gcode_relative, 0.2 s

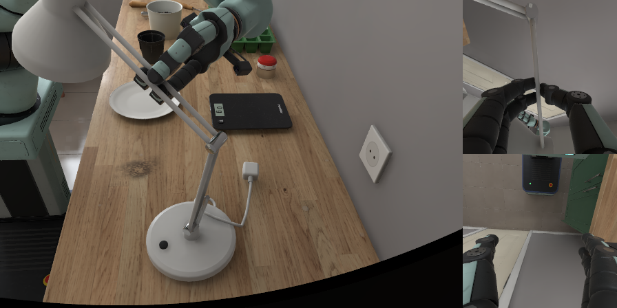R 533 16 371, 0 0 -100, 0 100 0, 152, tips 0 -92 177, 15 90 178, -15 90 178. L 464 589 358, 83 -55 0, 30 44 84, 0, tips 0 6 175, 15 -12 173, -15 -12 172. Camera 908 619 620, -73 13 -67, 12 99 7

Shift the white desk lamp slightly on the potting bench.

T2 G91 G1 X1.5 Y-0.8 Z-3.8 A-0.1 B0.0 C0.7 S0.0
